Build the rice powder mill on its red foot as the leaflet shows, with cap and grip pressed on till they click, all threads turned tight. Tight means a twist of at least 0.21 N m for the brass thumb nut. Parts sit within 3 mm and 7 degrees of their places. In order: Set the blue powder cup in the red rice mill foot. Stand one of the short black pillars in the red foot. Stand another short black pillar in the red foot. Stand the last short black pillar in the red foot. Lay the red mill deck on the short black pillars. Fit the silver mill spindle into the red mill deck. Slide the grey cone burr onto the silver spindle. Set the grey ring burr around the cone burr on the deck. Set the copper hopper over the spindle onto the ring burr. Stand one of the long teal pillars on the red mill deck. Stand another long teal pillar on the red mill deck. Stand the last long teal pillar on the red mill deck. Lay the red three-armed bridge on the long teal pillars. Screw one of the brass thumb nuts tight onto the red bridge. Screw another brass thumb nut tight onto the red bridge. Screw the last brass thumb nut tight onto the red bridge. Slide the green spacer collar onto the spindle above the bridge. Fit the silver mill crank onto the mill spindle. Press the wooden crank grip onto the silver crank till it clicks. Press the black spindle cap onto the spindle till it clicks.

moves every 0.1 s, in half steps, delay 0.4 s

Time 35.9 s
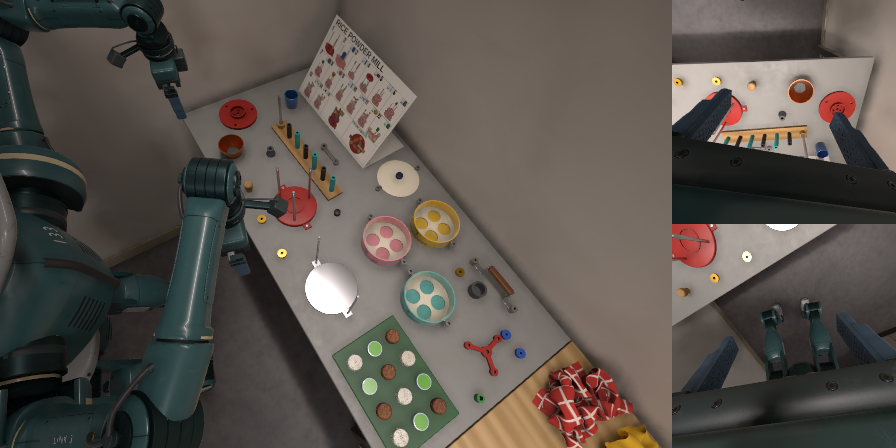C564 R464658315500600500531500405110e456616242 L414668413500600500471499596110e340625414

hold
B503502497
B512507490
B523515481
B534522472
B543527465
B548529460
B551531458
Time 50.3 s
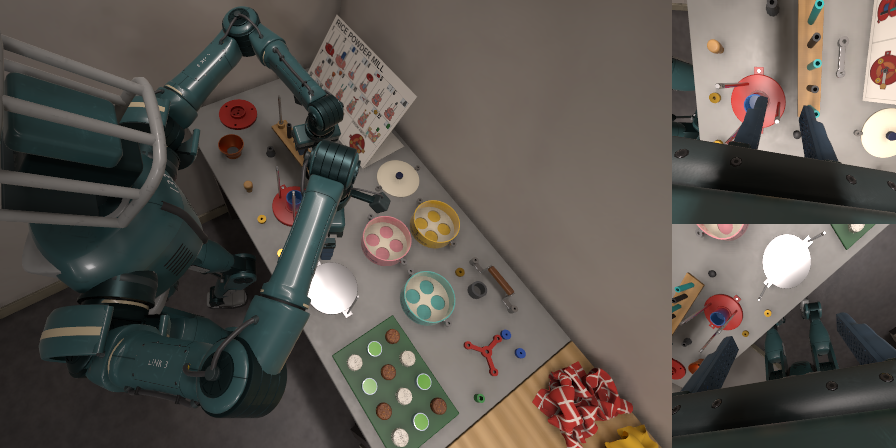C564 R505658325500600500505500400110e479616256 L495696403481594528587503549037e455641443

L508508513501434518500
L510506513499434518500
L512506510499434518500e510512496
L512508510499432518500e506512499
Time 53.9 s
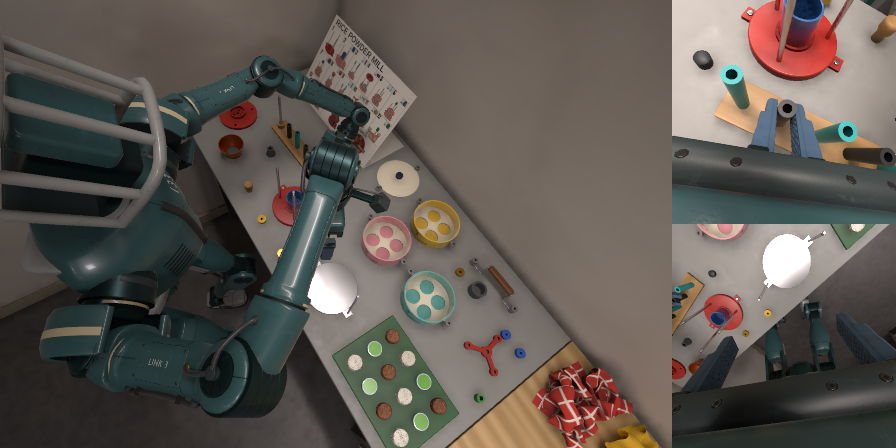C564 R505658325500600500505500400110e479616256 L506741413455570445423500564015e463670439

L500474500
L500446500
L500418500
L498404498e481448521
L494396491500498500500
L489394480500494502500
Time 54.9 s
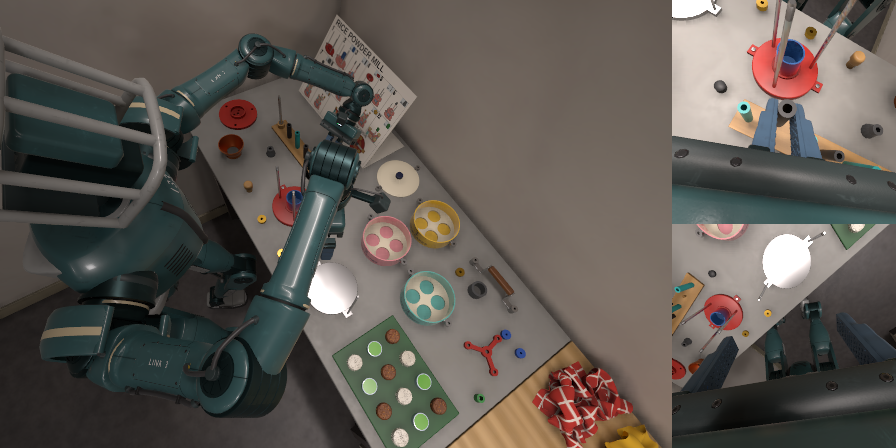C564 R505658325500600500505500400110e479616256 L504714411456571445422500562015e456657445

L471444448498484500500
L477466459500486500500
L488496474
L494518489498496502500
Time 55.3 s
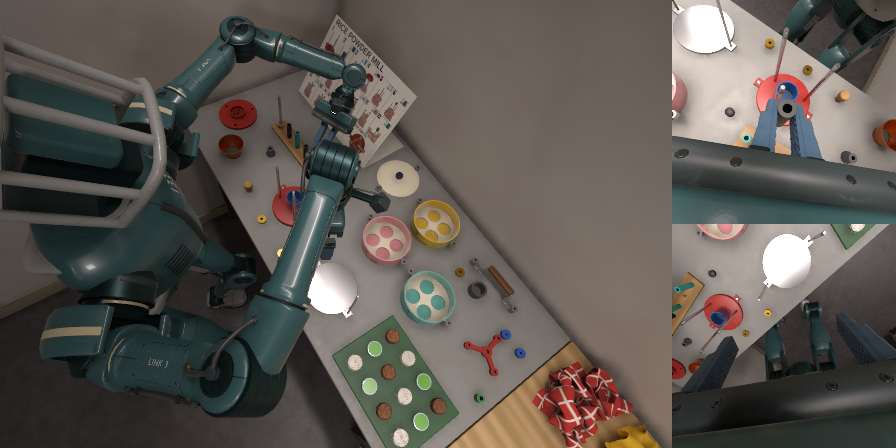C564 R505658325500600500505500400110e479616256 L498695400463571440415500553015e446650451

L499520496498498502500
hold
hold
L500500500
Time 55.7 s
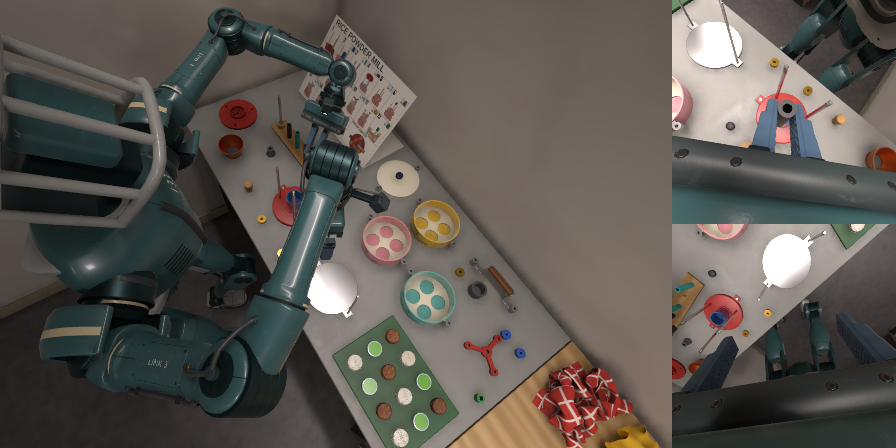C564 R505658325500600500505500400110e479616256 L495693394467571438412500547015e442650452

hold
L500504500
L500506500498500502500
L500510500
L502512500496500503500
L502514502497500505500
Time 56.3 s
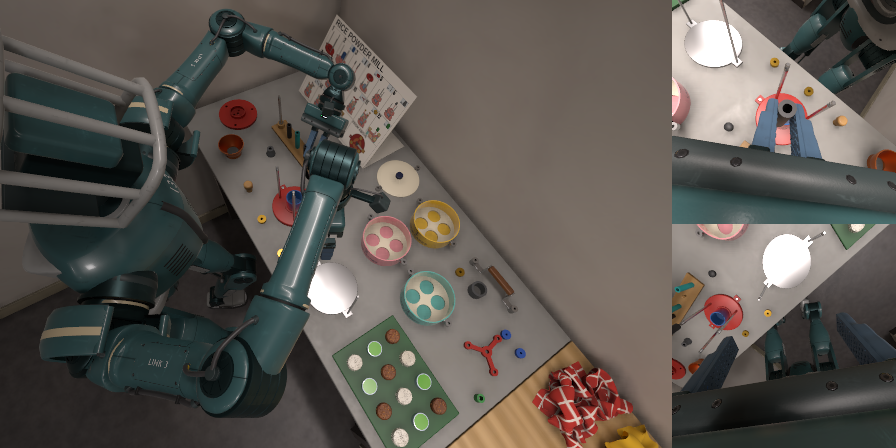C564 R505658325500600500505500400110e479616256 L495694393467571438412500547015e443650452

L502514502497500505500
L502516502
L502516502
L502516502
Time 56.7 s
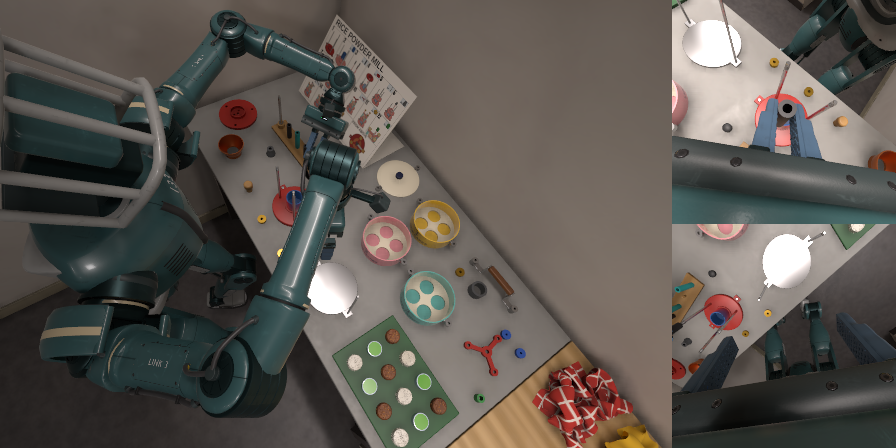C564 R505658325500600500505500400110e479616256 L495696393465569436412499547015e444651452

L502518502
L500518500503500495500
L498514498507500491500
L498506498505498491500
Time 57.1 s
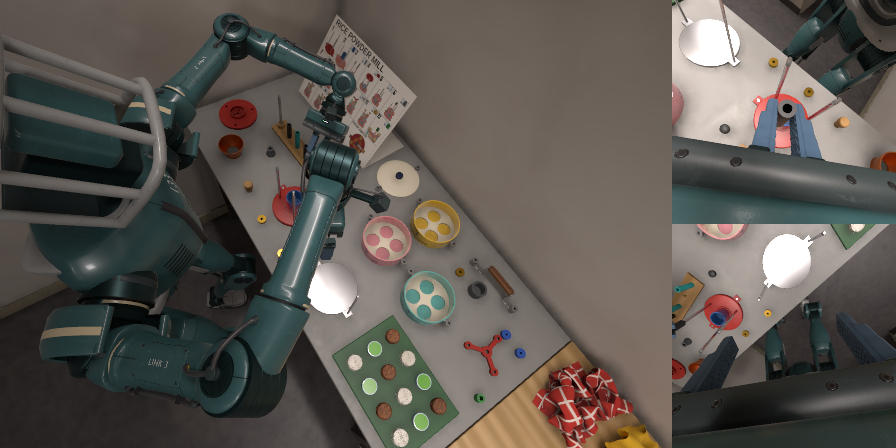C564 R505658325500600500505500400110e479616256 L495700394464567435412498547015e445652452

hold
hold
hold
L500522500
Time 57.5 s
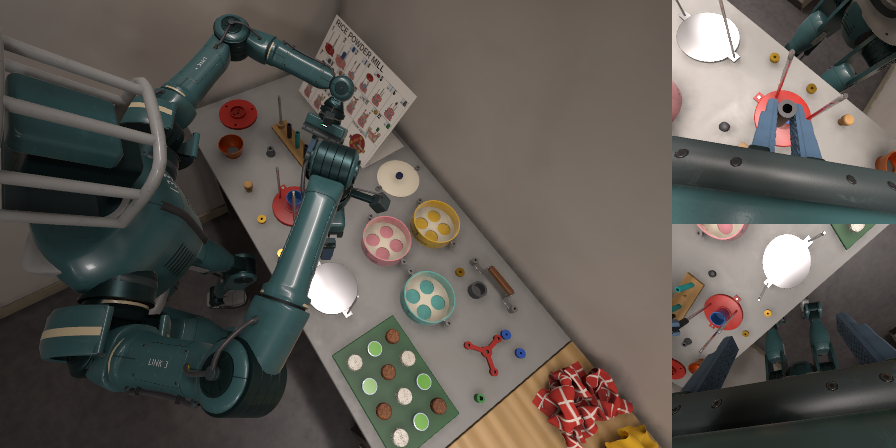C564 R505658325500600500505500400110e479616256 L495703393467570437412500547015e443653452

L500546500
L500566500
L500574500e515512494
L500578500e515514494
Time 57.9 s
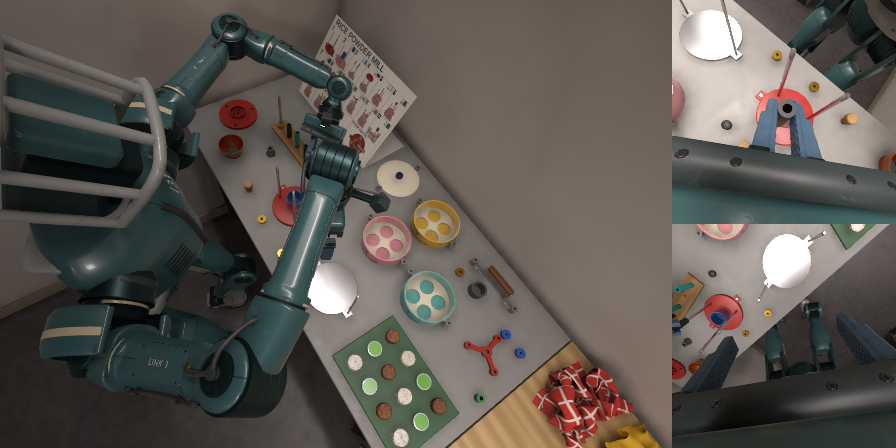C564 R505658325500600500505500400110e479616256 L495703393468571437411501546015e443653453

L500578500502500500500
L500578500
L500576500
L500566500
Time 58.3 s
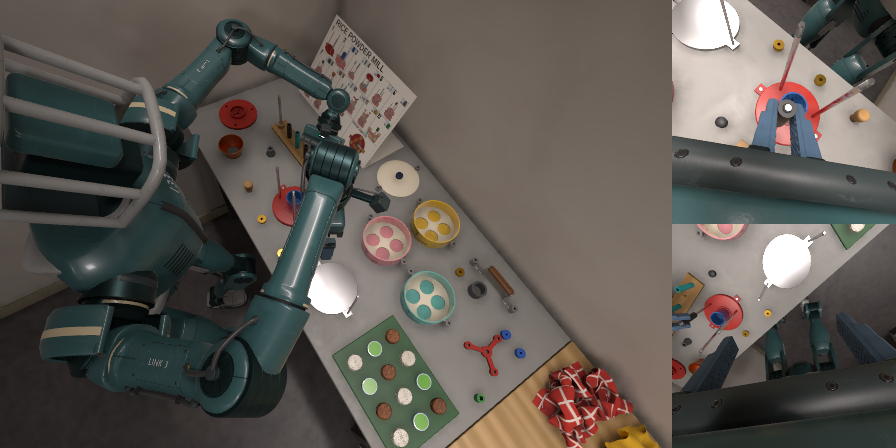C564 R505658325500600500505500400110e479616256 L495717393467570437411501546015e446657451

L500552500
L500534500
L500518500
L500508502
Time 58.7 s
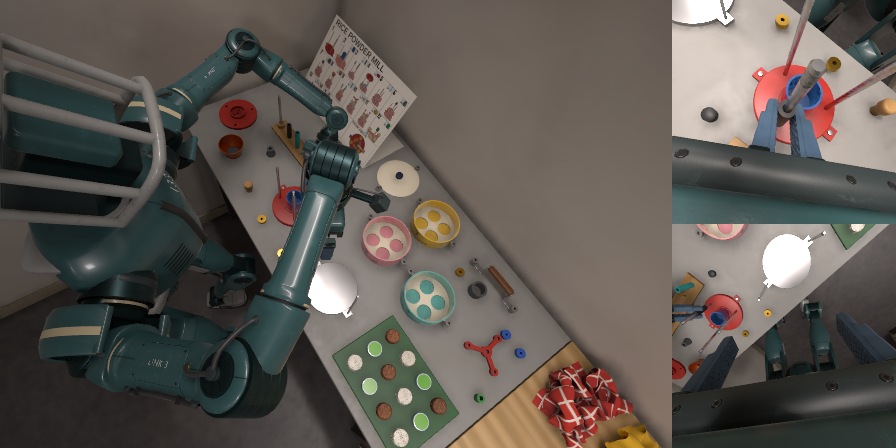C564 R505658325500600500505500400110e479616256 L495734393467570437411500546015e450663449

hold
L500500500
hold
L500500500500500500510
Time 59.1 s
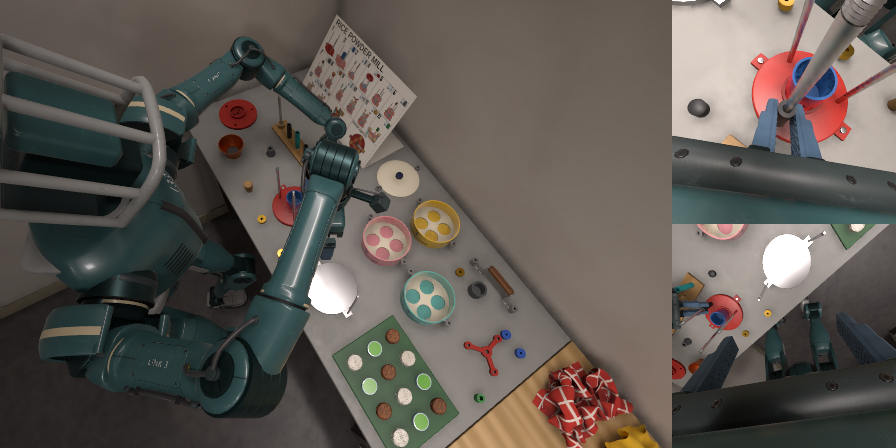C564 R505658325500600500505500400110e479616256 L495740393467571437411500546015e451665448

hold
hold
hold
L500496500
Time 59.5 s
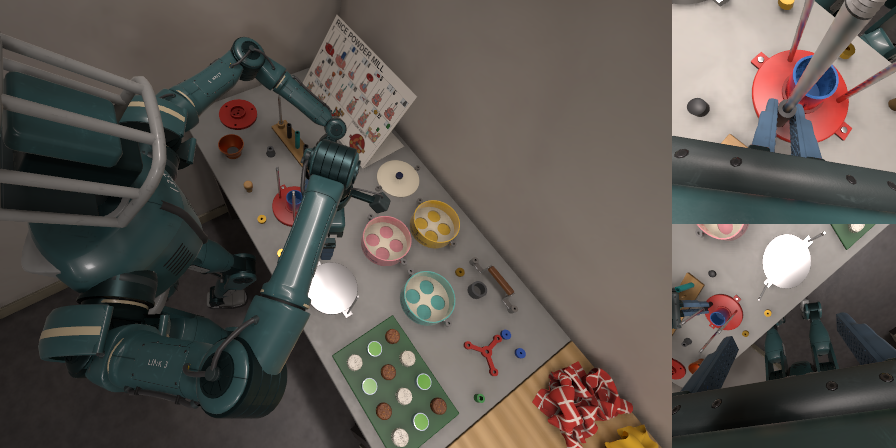C564 R505658325500600500505500400110e479616256 L495740393467571437411500546020e451665448

L500474500
L500448500e491474508
L500420500e484464513
L500400500e478462512
L500392500e476466512
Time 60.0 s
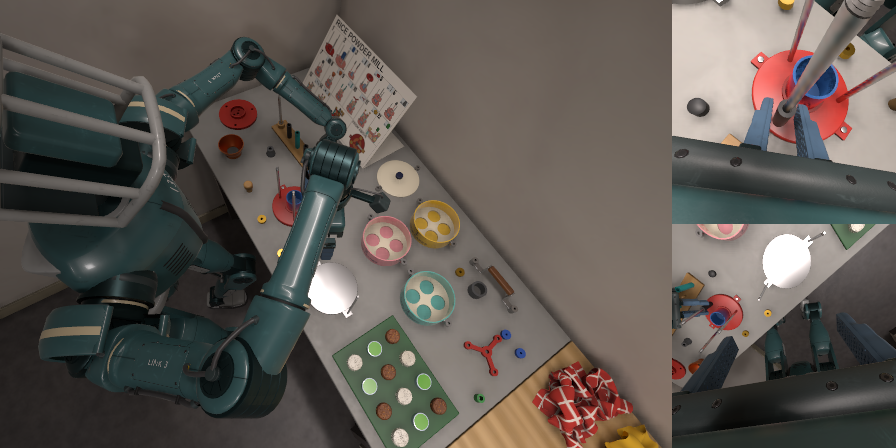C564 R505658325500600500505500400110e479616256 L495739393467570437411500546025e450665449

L498392500500502500512e477468510
L497404509500504500500e483474507
L497424521500508502500e488482504
L495464545498516502500e502490498
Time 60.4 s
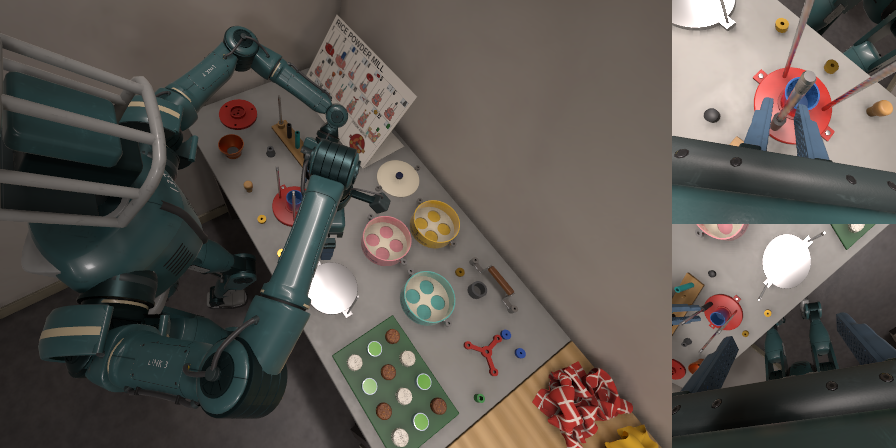C564 R505658325500600500505500400110e479617256 L495721393468571437411500546025e446657452

L493504568498522500500
L489534585500528500500
L489550593500532500500
L489558597500534502500
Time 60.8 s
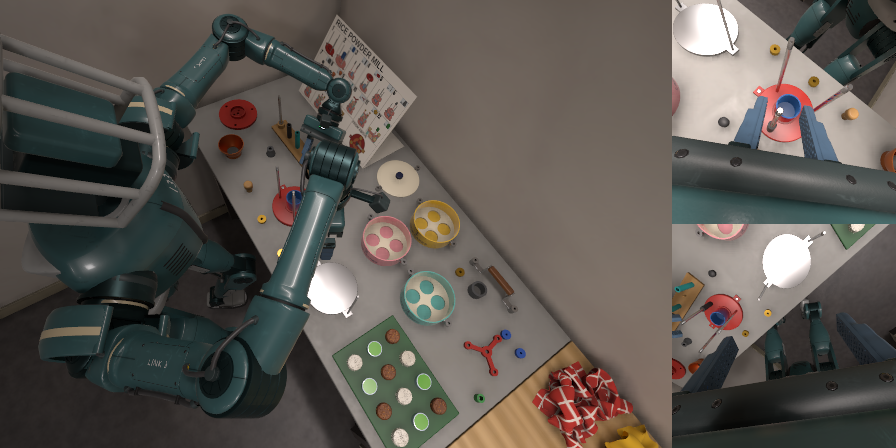C564 R505658325500600500505500400110e479616256 L494703396465571439413500550037e443652452

L489562597502532502500
L488564591502530500500e530516485
L488564579502528500500
L494558550502518500500
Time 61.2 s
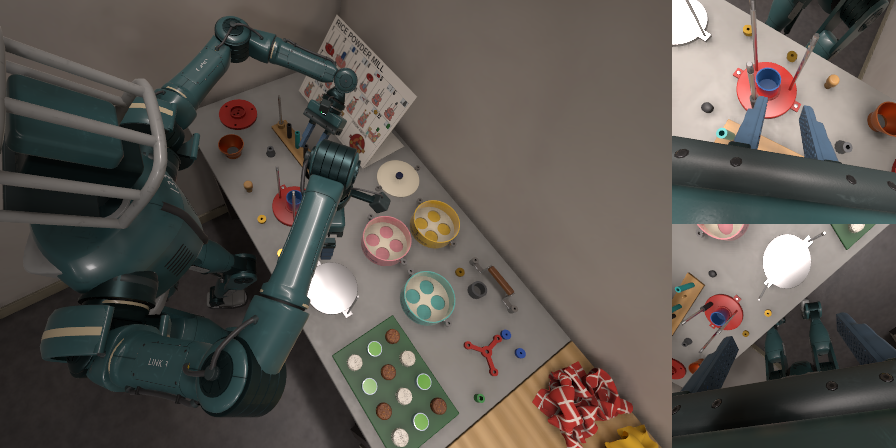C564 R505658325500600500505500400110e479617256 L492710415453570447426501567037e446656451

L498550523500508500500
L501528508
L500510500
hold
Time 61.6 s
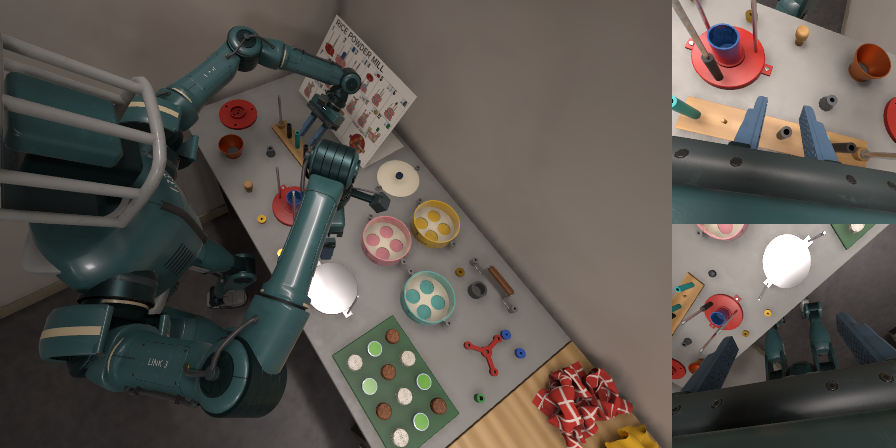C564 R505658325500600500505500400110e479616256 L490723433443570458441500581037e452660448

L500500500
L502504502
L500518500
L500534498502500500500
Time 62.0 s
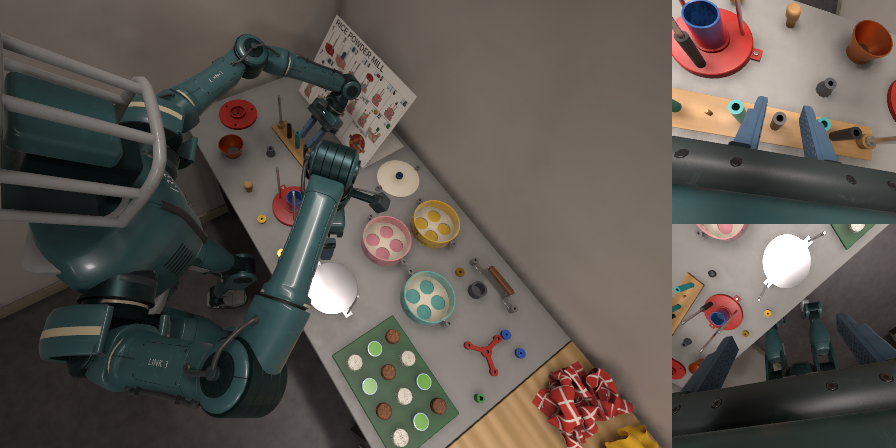C564 R505658325500600500505500400110e479616256 L490728434442570459442500582037e453662447

L500542500
L500542500
L500538500
L500532500
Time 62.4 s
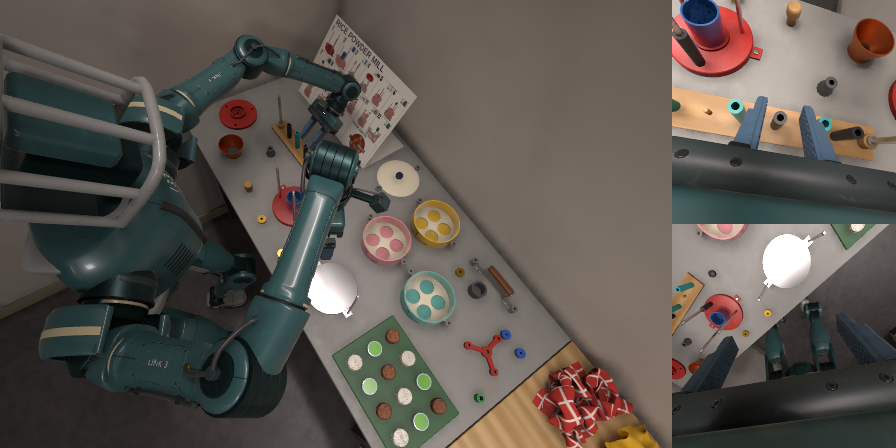C564 R505658325500600500505500400110e479616256 L490731434442570459442500582037e454664446

L500520500
hold
hold
L500500500500500500463
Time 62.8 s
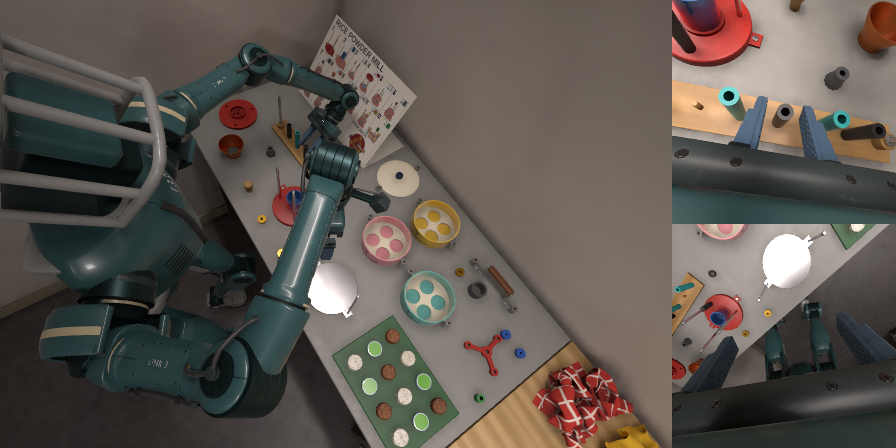C564 R505658325500600500505500400110e479616256 L490739434442571459442500582037e456668445

hold
hold
hold
hold
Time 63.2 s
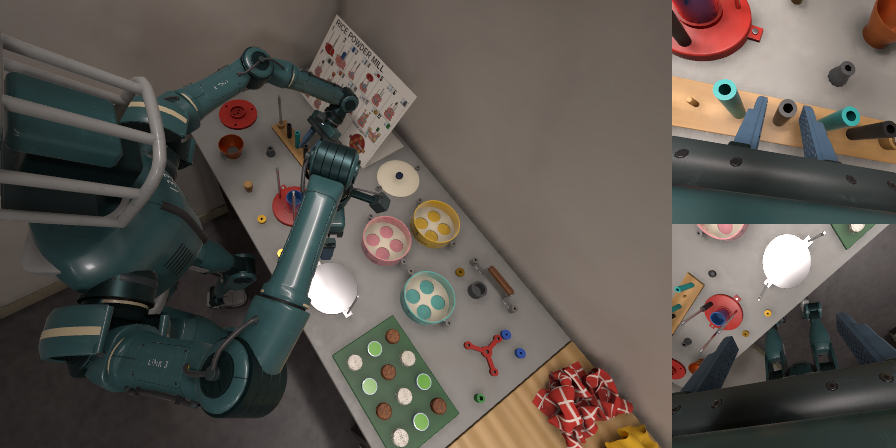C564 R505658325500600500505500400110e479616256 L491741434442571459442500582036e456668444

hold
hold
hold
L500474500
